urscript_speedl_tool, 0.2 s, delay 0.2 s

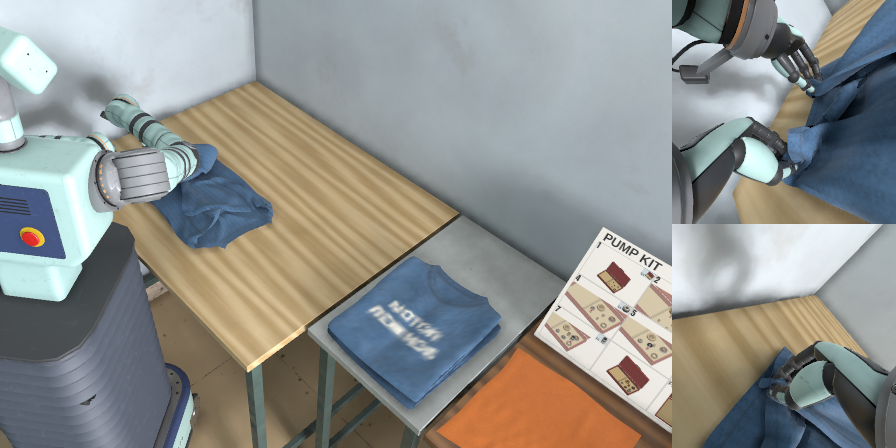R -512 1137 1490, -10 99 -3, 56 8 83, 1, tips 14 32 104, 18 46 105, 4 46 104. L -593 1143 1387, -4 99 13, 23 14 -96, 0, tips 14 -34 103, 18 -46 105, 4 -46 104. Base. Camera 1174, 3 69 72, 100 -5 0

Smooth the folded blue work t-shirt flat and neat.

speedl(in_tool([0.005, -0.026, 0.001, 0.00, 0.00, 0.00]), a=5) # right
rq_move(255) # right
set_thumb([-0.008, -0.049, 0.025]) # right
set_index([0.003, 0.043, 0.018]) # right
set_middle([-0.005, 0.023, 0.008]) # right
speedl(in_tool([0.000, 0.000, 0.000, 0.00, 0.00, 0.00]), a=5) # left
rq_move(255) # left
set_thumb([0.000, 0.000, 0.000]) # left
set_index([0.000, 0.000, 0.000]) # left
set_middle([0.000, 0.000, 0.000]) # left
set_base([0.000, 0.000, 0.00])
